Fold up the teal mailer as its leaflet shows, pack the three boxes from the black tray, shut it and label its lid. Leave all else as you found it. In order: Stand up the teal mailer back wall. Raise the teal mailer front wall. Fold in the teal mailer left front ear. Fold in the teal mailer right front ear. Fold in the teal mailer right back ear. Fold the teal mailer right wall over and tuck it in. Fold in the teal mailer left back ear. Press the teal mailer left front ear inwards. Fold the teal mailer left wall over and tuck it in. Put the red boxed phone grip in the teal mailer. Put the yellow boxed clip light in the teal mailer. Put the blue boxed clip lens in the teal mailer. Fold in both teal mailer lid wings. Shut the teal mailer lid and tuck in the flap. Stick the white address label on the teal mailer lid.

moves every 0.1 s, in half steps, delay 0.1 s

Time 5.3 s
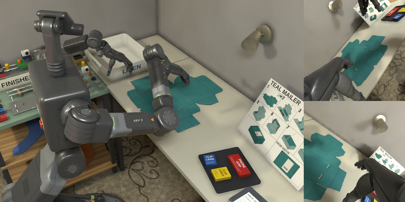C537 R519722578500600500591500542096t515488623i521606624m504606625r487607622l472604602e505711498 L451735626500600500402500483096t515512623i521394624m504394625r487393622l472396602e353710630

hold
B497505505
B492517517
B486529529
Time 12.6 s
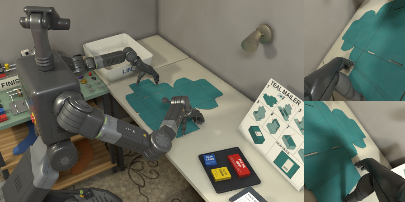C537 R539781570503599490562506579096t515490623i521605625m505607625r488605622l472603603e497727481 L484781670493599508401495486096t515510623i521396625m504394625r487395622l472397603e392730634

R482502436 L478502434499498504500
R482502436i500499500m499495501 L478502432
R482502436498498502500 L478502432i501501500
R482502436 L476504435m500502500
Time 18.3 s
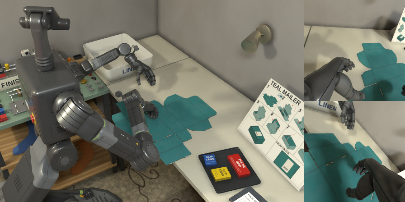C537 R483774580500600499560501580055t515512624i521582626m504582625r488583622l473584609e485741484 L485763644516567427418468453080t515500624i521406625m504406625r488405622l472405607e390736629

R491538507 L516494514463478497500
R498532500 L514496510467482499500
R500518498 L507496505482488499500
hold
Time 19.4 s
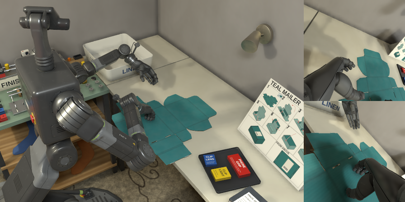C537 R480781583500600501560499580055t515512624i521582626m504582625r488583622l473584609e482744486 L489761647530545416425456450080t515500624i521406625m504406625r488405622l472405607e394736628

hold
hold
R500502498 L519516493
R500502500502500498500i499500500 L541536488
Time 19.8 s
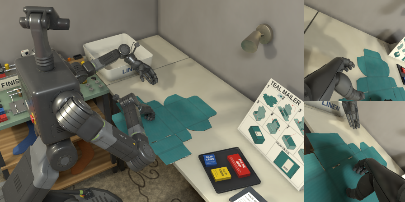C537 R480781583500600501560499580055t515512624i522582625m504582625r488583622l473584609e482744486 L489761647530545416425456450080t515500624i521406625m504406625r488405622l472405607e394736628

R500502500503500493500t501501500 L554548484
R498500498506500489500i500500501 L551546487
R495500495510500484500i500500501 L531528491
R495500495512500484500 L514512496
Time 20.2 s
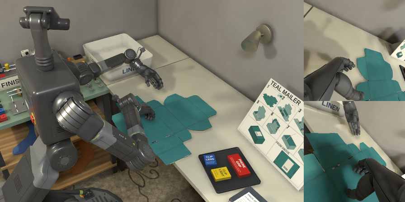C537 R480781584504600503560496580057t514510624i521582625m504581625r488583622l473584609e481745486 L497769645530545416425456450080t515500624i521406625m504406625r488405622l472405607e403734625

R495500495510500484500t501504501
R495500495510500482500 L500496498500500500500
R495502495510500482500t501504501 L500496498
R497502494510500484500t502505500
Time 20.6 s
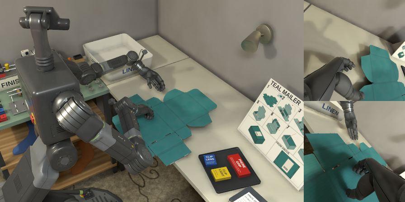C537 R480781583514599509558484580057t515510625i521582626m504582625r488583622l473584609e479746483 L499771645530545416425456450080t515500624i521406625m504406625r488405622l472405607e405734625

R497502496t501507500i500496500m500498500
R499502496503500495500t501517498i500491499m500496499
R502502498t502526495i500486498m500493499
Rt501519497i500493499m500497500
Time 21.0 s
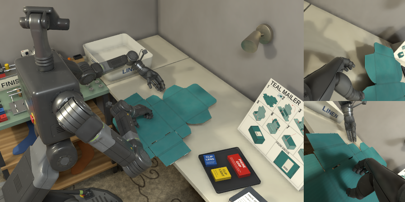C537 R479780583521597513557477579050t515514625i521578625m504580625r488583622l473584609e478748481 L499771645530545416425456450080t515500624i521406625m504406625r488405622l472405607e405734625

Rt500491501i500506501m500502501r500497500l500497500
Rt499477503i500512501m500506501r500499500l499500500
Rt499472502l500501500
Rt499473501r500501500
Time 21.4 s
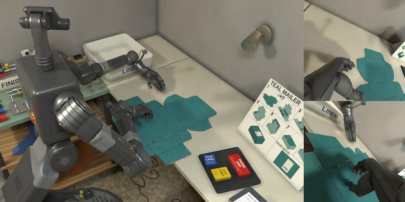C537 R480780584521597514557476579036t516527623i521578625m504579625r488581622l473582609e478748481 L499771645530545416425456450080t515500624i521406625m504406625r488405622l472405607e405734625

Rt499475500r500501500
Rt500482499
hold
Rt500498500
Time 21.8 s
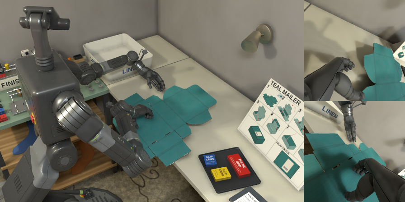C537 R479781583521597513557477579064t515502624i521582625m504582625r488582622l473584609e478748481 L499771645530545416425456450080t515500624i521406625m504406625r488405622l472405607e405734625

Rt500502500
Rt500505501
Rt500507501
Rt500509501
Rt500511500 L501498496
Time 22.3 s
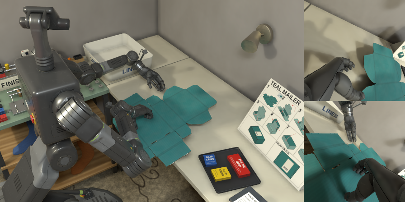C537 R479781583521597513557477579066t515501624i521582625m504582625r488582622l473584609e478748481 L499771645530545416425456450080t515500624i521406625m504406625r488405622l472405607e405734625

Rt501512500 L511498476
Rt501511500 L524498454500502500500
Rt501510500 L531498437
L533498435500502500500
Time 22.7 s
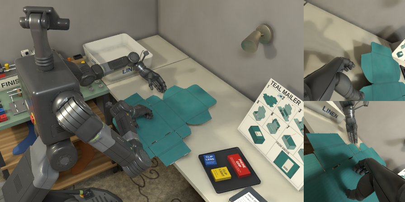C537 R479781583521597513557477579058t515509624i521582625m504582625r488582622l473584609e478748481 L502771640529545415425456451080t515500624i521406625m504406625r488405622l472405607e405735623

Rt500508500 L523492438499502492500
L512486442495504482500
R504506499497500507500 L491482451496506470500
R504510501492500513500t500503500m499500500e512490510 L473482455497508464500
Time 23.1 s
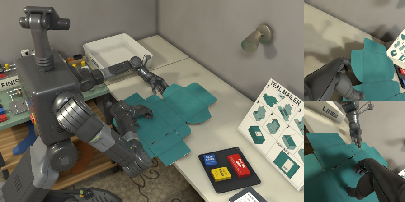C537 R479780583521597513557477579051t515515624i521582625m504582625r488582622l473584609e478748481 L506769628531541414421461453080t515500624i521405625m504406625r488405622l472405607e405740618

R506514501489500520500t500502500 L464486463503514463500
R506518501487500522500t500501500 L463494467507520465500
R506522501485500522500m500501501 L467500470511524466500i501501500
R506524499485500520500t501500500 L470506472513526468500i501503501
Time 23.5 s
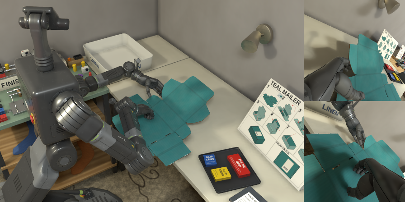C537 R480781584509599508559488580051t515515624i520581625m503581624r488582622l473584609e480746483 L499767621531536412410482461081t515500624i520402625m504406625r488405622l472405607e397747613

R504524497488500516500t501500500i501501501 L474506475518528471500i501505501
R501524496491500509500t501500500m501503502 L476508477520528473500i501507501
Rt501500500i501502501 L479508481523528474500
Rt501500500i501503501m501504502 L481510483525528476500i502507501
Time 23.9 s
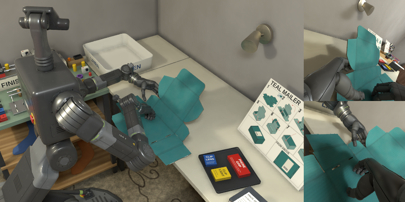C537 R480781584502600503559496580051t515513624i520580625m504579625r488582622l473584609e482744486 L494769618525540412404502474082t515501624i520402625m504406625r488405622l472405607e395749611

Ri501503501m501505502 L482510485527528476500i502507502
Rt500499500i501504500 L484510486529526478500
Ri501504500m500506501 L484510488529524478500i501507501
Rt500498501 L486512488529524478500
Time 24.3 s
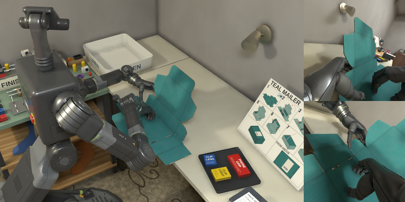C537 R480781584501600502560497580052t515514624i521581626m504580625r488582622l473584609e482744486 L490771615517553417403522494080t515501624i521405626m504406625r488405622l472405607e396749612

L484512490531522475500
Rt500497501m500506501 L487512492531520475500
Rm500507501 L487512492531518475500
L487512492531516477500i501504501
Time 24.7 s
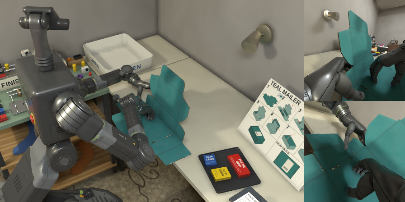C537 R480781584501600502559498580052t515514624i521582626m504581625r488582622l473584609e482744486 L488773614517566427408538512079t515501624i521407625m504406625r488405622l472405607e395749612

Rt500496500 L491510495522510483500
Rt501495501i500503500m500506502 L495506497
hold
hold
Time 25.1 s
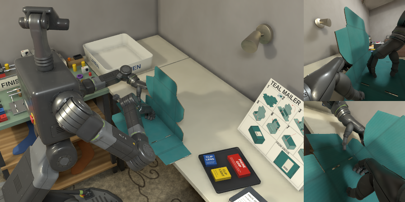C537 R480781584501600502559498580054t515514624i521583626m504582625r488582622l473584609e482744486 L487775613521572434413545522080t515501624i521406626m504406625r488405622l472405607e393750611

Ri500499500 Li501504500
Rt501494500i500498500 L498504498502502500500
L498508498504502497500
L496512499505502493500
Rt501494500i500499500 L495516497507500491500
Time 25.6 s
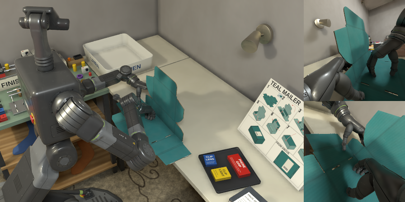C537 R481781584501600502559498580054t515513625i521583626m504582625r488582622l473584609e482744486 L487775613521572434414546523080t515501624i521406625m504406625r488405622l472405607e393750611

L495518497507500493500
Rt501493501 L497522494t498501500
Rm500504501 L497526494t496502500i500504501
hold
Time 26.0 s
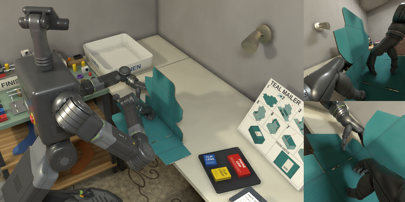C537 R480781584501600502559498580054t515513624i521582626m504583626r488582622l473584609e482744487 L486776614525574437416549524078t519499625i522406625m504406625r488405622l472405607e392751611

Rt502492500m501503500 Lt493504499
Rm501502500 Lt492506499
Rt502491500 Lt491507499
R497520492t502491500m500501500 Lt490508499
R488486486 L501526492t489508498
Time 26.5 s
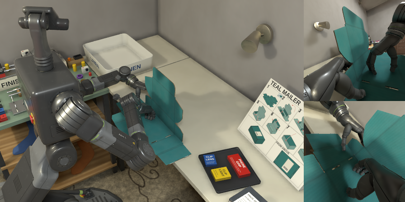C537 R480781584500600501559499580055t515513624i521582626m504584626r488582622l473584609e482744487 L486776614524574438416548525076t520497625i521406626m504406625r488405622l472405607e392750611

R478450473502498500500m499500500 L501530492t488509498
R470434448508492497500t500498500m500498500 L499532490t487510498i501503500
R468452418511482494500t499505500m500497500e517492413 Lt484510498i501502500
R466484396515476494500t499506500e512490375 Lt483511497
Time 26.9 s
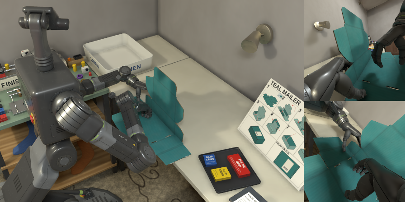C537 R476773577502600504557496582062t516506624i521582626m504584626r488582622l473584609e483744483 L486777615524574437416548524075t521497625i521407626m504406625r488405622l472405607e392750611

R467502388517474493500t499505500 L498532488t482512496
R467510386517474493500 L498534488t481513496
R469510387515474494500 Lt480513496
R469512387515472494500 Lt479513496i500501500
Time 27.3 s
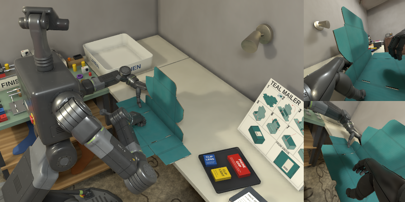C537 R469773556505599516541484590056t515511624i521582626m504582626r488582622l473584609e483741457 L486777614524574437415547524076t521497625i521407625m504406625r488405622l472405607e392750611

R469512387516472496500 Lt478514495
R469514387518474495500 Lt476515495
R470514389518474495500 Lt476515494i501501500
R463530402513478494500 Lt475514494
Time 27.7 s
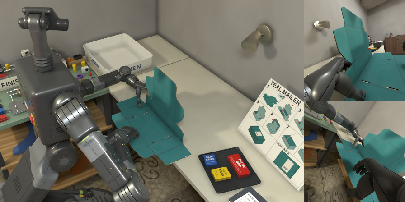C537 R463775535506596528524472593056t515511624i521582626m504582626r488582622l473584609e478728427 L486776614524574437415547524076t520498625i520407625m504406625r488405622l472405607e393750611

R455550416510482497500 Lt475514493i502500500
R449574439506490499500e448490459 Lt475513493
R449584457502494500500e444520478 Lt474513493i502499500
R465562479
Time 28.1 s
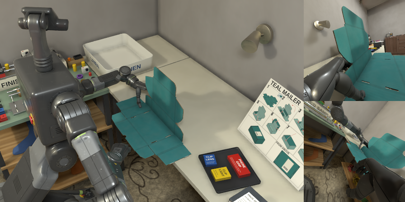C537 R454785519505594534514465593056t515511624i521582626m504582626r488582622l473584609e469716411 L486776614523574437415547524077t519498624i521407625m504406625r488405622l472405607e393750611

R485530492 Lt475513493
Lt476512493
hold
Lt480512494i501500501
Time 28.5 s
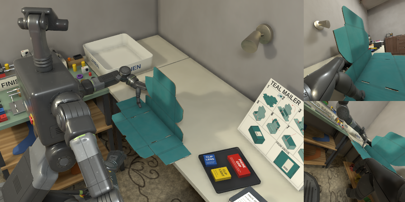C537 R450791517505594534513465593056t515511624i521582626m504582626r488582622l473584609e463720410 L486776614523574437415547524078t519498624i521406625m504406625r488405622l472405607e393750611

Lt479511494
Lt485512495
R503500508 Lt486512496
R505500509 Lt487513496i501502500
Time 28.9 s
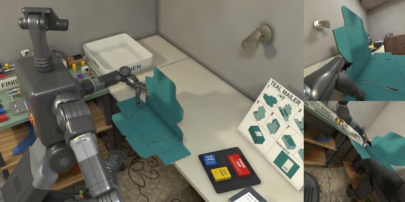C537 R450791517505594534513465593056t515511624i521582626m504582626r488582622l473584609e463720410 L486777614523574437415547524078t519498624i521404626m504406625r488405622l472405607e393750611

Lt485513496
Lt486513496i500503500
Lt488513496
Lt490513496
Rt505503500i500506500m500506500r500505500l501502500 L497534492
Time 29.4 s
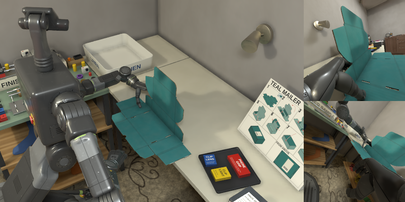C537 R451791518505594534513465593056t515511624i521582626m504582626r488582622l473584609e463720411 L486777614524574438415547524078t521498623i521405625m504406625r488405622l472405607e393750611

Rt521517499i499507501m500521499r500518500l501512497 L497534492t489513497
Rt523534496i501524496m500525499r499524497l498520492 L495534493
Rt518544486i502524495m500525497r498524495l496517493
Rt507549470i503524493m500525493r497524492l494511494 L495536493
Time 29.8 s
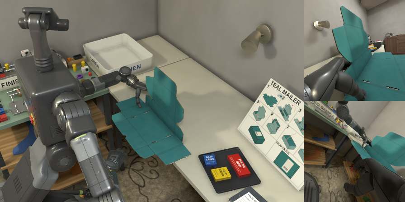C537 R451791518505594534513465593055t532526624i521592626m504600626r487598622l473596606e463720411 L487777614524574438416548525078t522498623i521405625m504406625r488405622l472405607e393750611

Rt501541466i503523490m500524491r497523490l494510493 Li500503500
Rt499525474i502521488m500523489r498522488
Ri502517488m500517491r498517489 Lt488514497
Rt502504494i502514488m500512493r499512492l498507494
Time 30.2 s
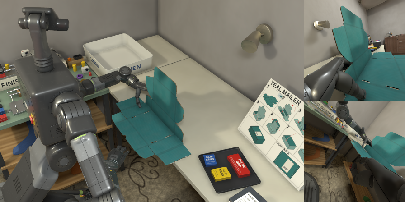C537 R451791518505594534513465593033t540580591i525625614m504631616r484628610l467609599e463720411 L486777614524574438415547525077t523498623i521406625m504406625r488405622l472405607e393750611

Rt509503492i502514486m500509495r499508494l498507494
Rt512505489i501510490m500507496r499507494l498507494
Rt511505488m500506496l498506494
Rt507505489m500506496r500503497l498506493 Li500501501
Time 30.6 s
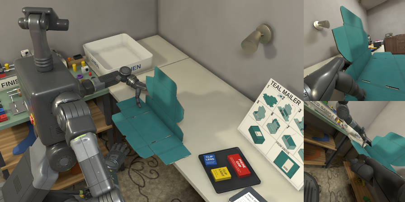C537 R451791518505594534513465593043t548585580i527642598m504646608r483642600l464616593e463721411 L486777614524575438415547525077t523498623i521406625m504406625r488405622l472405607e393750611

Rt503504492m500506495l498506493
Rt501502495l498506493
hold
R500500502l499502497 Li501502500
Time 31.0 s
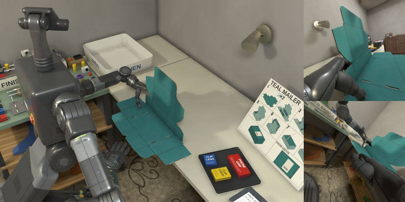C537 R451791518505594534513465593042t555591569i527644597m504652603r482645598l463621588e463721411 L486777614524575438415547525077t523498623i521406626m504406625r488405622l472405607e393750611

hold
Rl500499501
hold
hold
R488512530500504500500
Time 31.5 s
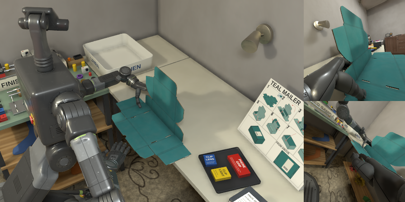C537 R451791518505594534513465593042t554591568i527644597m504653602r483645598l462623585e463721411 L486777614524575438415547525077t523498623i521406625m504406625r488405622l472405607e393750611

R476522558500508500500
R467528578500510500500
R467528578498510500500
R467530576498508500500
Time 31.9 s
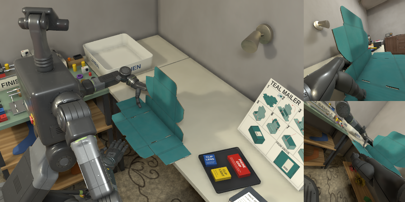C537 R447795526506594534517465592042t554591568i527644597m504653602r483645598l462623585e460731417 L486777614524575438415547525077t523497623i521406625m504406625r488405622l472405607e393750611

R469530575500508500500e467572565 Li501501500
R469530577500510500500e461566566
R467528578500510500500e456562569
R467528576500510500500e452558570
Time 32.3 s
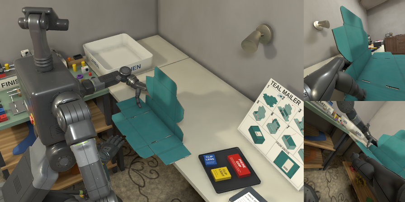C537 R440801541508594533523466591042t554591568i527644597m504653602r483645598l462623585e454746429 L486777614524575438415547525077t523497623i521406625m504406625r488405622l472405607e393750611

R471528577500510500500
R485520579
R503506578500504500500
R512482565
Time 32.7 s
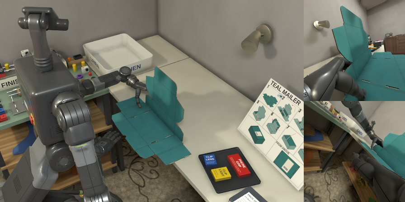C537 R435806555510594533528466590042t554591568i527644597m504653602r483645598l462623585e445756443 L486777614524574438415547525076t523497623i521406625m504406625r488405622l472405607e393750611

R511456545
R512432527
R516420516e531498516
R527416516498500502500r499502498l499500499e542496522
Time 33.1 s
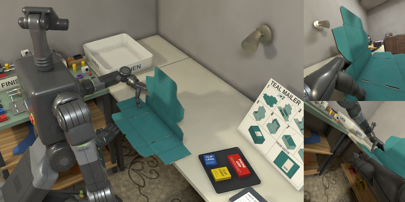C537 R436800565511594532529466590042t555591568i527644597m504653602r483644599l462623585e447759452 L486777614524574438415547525076t524497623i521406625m504406625r488405622l472405607e393750611

R537418521494500503500r498504495l497500499e549494533 L497536490
R552428527490500503500r498506492l495502496e556492548 Lt487515497
R565440533486500502500r497510487l494505493e563488557
R578462537481500505500r497512484l495506492e568484567 Li500502501
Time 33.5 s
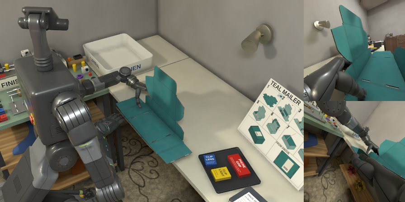C537 R442785568508596528530471591043t555591568i527644597m504653602r483641602l460621587e456758458 L486778614524574437415548524076t525496623i521405625m504406625r488405622l472405607e393750611

R584480538475502508500r495510486l500504495e567478571
R581504531467502511500r494506492l504499502
R570518522465502511500r493498503l505497505 L497536490
R546518511475502510500r499493510l504497504
